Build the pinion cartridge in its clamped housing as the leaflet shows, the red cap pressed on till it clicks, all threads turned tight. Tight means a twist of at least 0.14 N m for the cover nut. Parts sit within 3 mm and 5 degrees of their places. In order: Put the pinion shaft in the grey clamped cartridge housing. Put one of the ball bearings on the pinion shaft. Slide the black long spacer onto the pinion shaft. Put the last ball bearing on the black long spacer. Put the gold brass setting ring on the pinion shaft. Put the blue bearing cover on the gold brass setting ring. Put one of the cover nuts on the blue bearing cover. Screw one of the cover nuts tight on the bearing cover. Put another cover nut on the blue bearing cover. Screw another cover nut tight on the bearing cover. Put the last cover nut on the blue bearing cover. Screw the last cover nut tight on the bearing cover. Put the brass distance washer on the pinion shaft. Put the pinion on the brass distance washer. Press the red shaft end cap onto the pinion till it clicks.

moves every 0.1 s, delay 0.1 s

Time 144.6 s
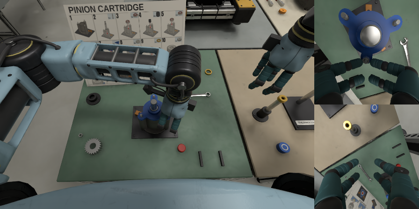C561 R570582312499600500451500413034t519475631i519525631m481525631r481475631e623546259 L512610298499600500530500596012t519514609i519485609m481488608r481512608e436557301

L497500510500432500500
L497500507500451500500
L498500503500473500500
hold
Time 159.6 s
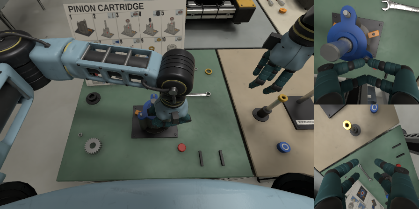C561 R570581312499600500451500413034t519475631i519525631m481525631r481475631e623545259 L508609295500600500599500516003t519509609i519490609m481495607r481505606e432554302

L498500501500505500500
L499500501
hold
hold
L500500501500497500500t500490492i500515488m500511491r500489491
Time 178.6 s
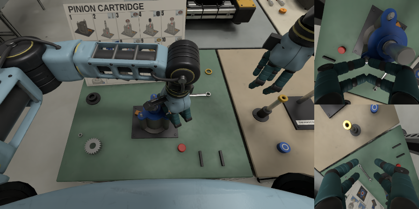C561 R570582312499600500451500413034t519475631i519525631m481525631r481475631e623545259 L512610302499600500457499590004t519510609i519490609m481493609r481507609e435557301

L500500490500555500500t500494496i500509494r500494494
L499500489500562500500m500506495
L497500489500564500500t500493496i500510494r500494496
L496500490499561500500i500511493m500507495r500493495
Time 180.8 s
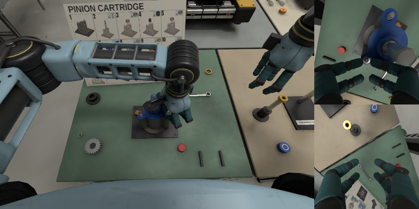C561 R570582312499600500451500413034t519475631i519525631m481525631r481475631e623545259 L512610302500600500452500588012t519514609i519486609m481487608r481513609e435557301

hold
hold
Lt500495500i500505500m500505500r500495500
L499500499
Lt500495500i500505500m500505500
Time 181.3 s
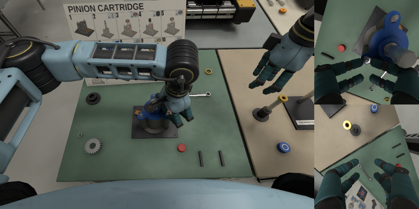C561 R570582312499600500451500413034t519475631i519525631m481525631r481475631e623545259 L511610302500600500448500585010t519513609i519487609m481487609r481513609e435557301

Lt500497500m500505500r500495500
Lt500501500i500500499m500505500r500495500
Lt500499499i500501499m500500499r500500499
Lt500495496i500508494m500506494r500494495
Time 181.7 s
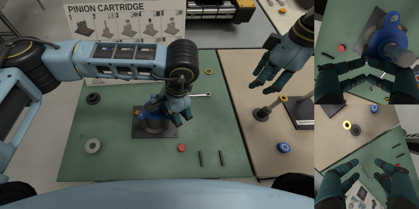C561 R570582312499600500451500413034t519475631i519525631m481525631r481475631e623545259 L511610302500600500448500586004t519510609i519490609m481493610r481507609e435557301

Lt500496498i500505498m500503497r500498497
hold
Li500506497m500503498r500498498
Lt500496497i500506496r500497497
Lt500495497i500507496m500504497r500496498
Li500508495r500495497
Lt500494496m500505496
hold
Li500509494m500506496r500494496
Lt500493495i500510493m500507495r500494495
L499501498500503500500
L499501498500506500500t500492494i500511492m500508494r500493494
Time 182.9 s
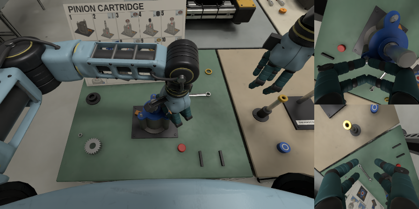C561 R570582312499600500451500413034t519475631i519525631m481525631r481475631e623545259 L511610302500600500448500586003t519510609i519490609m481495607r481506607e435557301

L500501498500508500500
L500501498500509500500i500512491m500509493r500492494
L500500497500509500500
L500500497500509500500t500491494i500513490r500491493
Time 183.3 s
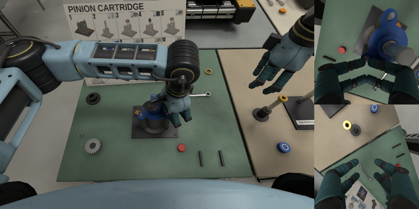C561 R570582312499600500451500413034t519475631i519525631m481525631r481475631e623545259 L512610302499600500456500590003t519509609i519490609m481495607r481506607e435557301

L500500497500509499500t500491493i500514489m500510492r500490492
L500500497500509499500
L500500497501510499500t500490492i500515488m500511491r500489491
L499501497501510500500
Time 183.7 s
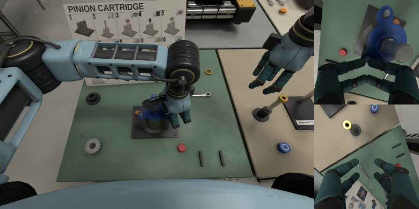C561 R570582312499600500451500413034t519475631i519525631m481525631r481475631e623545259 L512610301500600500465500594003t519510609i519490609m481495607r481505607e435557301

L499501497500510500500t500489492i500516487m500512490r500489490
L499501498500509500500
L499501498500509500500t500488491i500517486m500513489r500488489
L499501497500509500500
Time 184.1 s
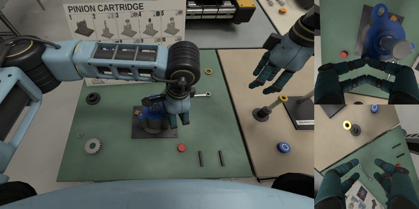C561 R570582312499600500451500413034t519475631i519525631m481525631r481475631e623545259 L512610301500600500474500597003t519510609i519490609m481495607r481505607e435557301

L499501497500510500500t500488490i500518484m500513487r500487488
L499501497500510500500
L499501497500510500500
L499501497500510499500
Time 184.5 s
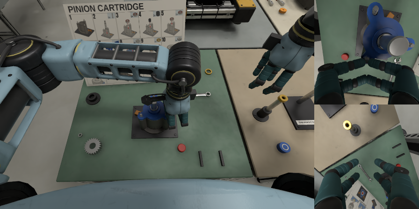C561 R570582312499600500451500413034t519475631i519525631m481525631r481475631e622545259 L512610300499600500485500599003t519510609i519490609m481495607r481505607e436556301

L499501497500510499500
L499501497500510499500
L499501497500510500500
L499501497501510500500
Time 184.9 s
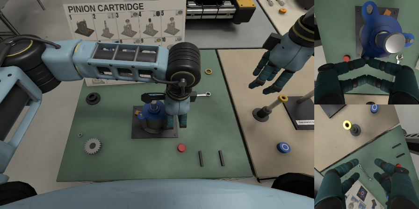C561 R570582312499600500451500413034t519475631i519525631m481525631r481475631e623545259 L512610300500600500494500600003t519510609i519490609m481495607r481505607e436556301

L499501498501510500500
L498501498500510500500
L498501498500510500500
L498501498500510500500
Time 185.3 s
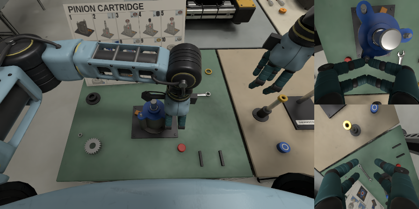C561 R570582312499600500451500413034t519475631i519525631m481525631r481475631e622545259 L512610299500600500506500600004t519510609i519490609m481495607r481505607e436556302

L498501498500509499500
L498501498500507499500
hold
hold
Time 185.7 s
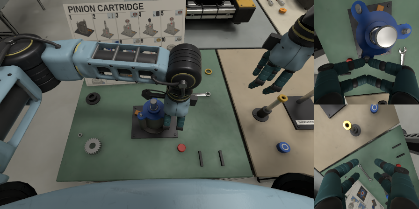C561 R570582312499600500451500413034t519475631i519525631m481525631r481475631e622545259 L512610299500600500515500599004t519510609i519490609m481495607r481505607e436556302

hold
Lt500490492i500515488m500511491r500489491
Lt500496497i500506496m500504497r500496497
Lt500501500i500499500m500499500r500501500
Lt500503500i500496500m500497500r500503500
Lt500505500i500495500m500496499r500504499
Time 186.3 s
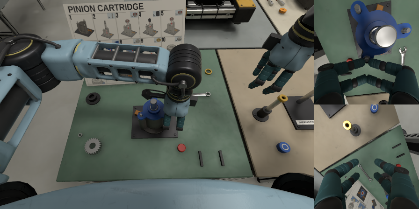C561 R570582312499600500451500413034t519475631i519525631m481525631r481475631e622545259 L512610299500600500515500599004t519510609i519490609m481495607r481506607e436556302

Li500495500r500503499
Lt500502500i500498500m500495500r500504500
Lm500495501r500504501
Lm500496502r500504502
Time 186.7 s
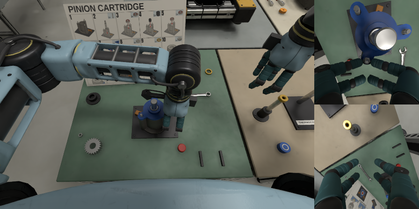C561 R570582312499600500451500413034t519475631i519525631m481525631r481475631e623545259 L512610299500600500516500599014t519515609i519485609m481491607r481509606e436556301

Lm500497502r500503502
hold
hold
L499499501500487500500
L499499504500474500500
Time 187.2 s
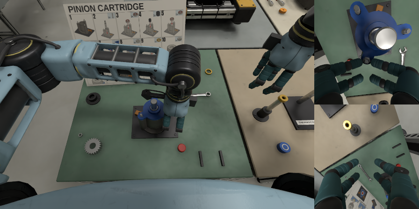C561 R570582312499600500451500413034t519475631i519525631m481525631r481475631e623545259 L512610299500600500516500599014t519515609i519485609m481486609r481514609e436556301

L498499505500464500500
L498499505500463500500
L498499503500473500500
L499499502500485500500
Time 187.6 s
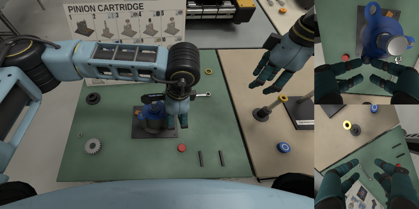C561 R570582312499600500451500413034t519475631i519525631m481525631r481475631e623545259 L512610300500600500483500599014t519515609i519485609m481486609r481514609e435557301

L499500500
hold
hold
hold
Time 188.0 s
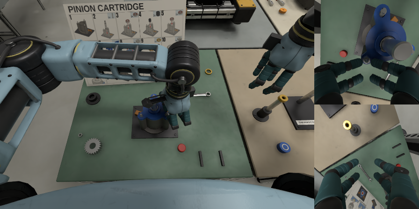C561 R570582312499600500451500413034t519475631i519525631m481525631r481475631e623545259 L512610301500600500470500595014t519515609i519485609m481486609r481514609e435557301

Lt500495500i500505500m500505500r500495500
hold
Lt500495500i500505500m500505500
Lt500495500i500505500m500505500r500495500
Lt500501500i500500499m500505500r500495501
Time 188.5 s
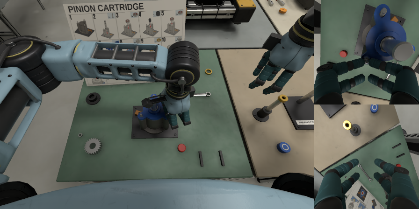C561 R570582312499600500451500413034t519475631i519525631m481525631r481475631e623545259 L512610301500600500470500595005t519511609i519489609m481490609r481510609e435557301

Lt500501500i500499500m500505500
Lt500497498i500505497m500503498r500498498
Lt500496498m500503497r500498497
Lt500496498
Lt500496498i500506497m500503497r500497497
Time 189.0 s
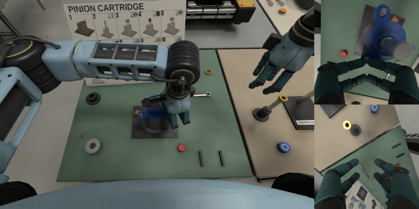C561 R570582312499600500451500413034t519475631i519525631m481525631r481475631e623545259 L512610301500600500470500595004t519510609i519490609m481494608r481507608e435557301

Lt500495497i500506496m500503497r500496497
Li500507496m500504497r500496497
hold
Lt500494496i500508494m500505496r500495496
hold
Lt500493495i500510493m500506495r500494495
L499501499501501500500
L499501498501504500500i500511493m500507495r500493495
L499501498500506500500
L499501498500507500500t500492494i500512491m500508494r500492494
L499501498500507500500
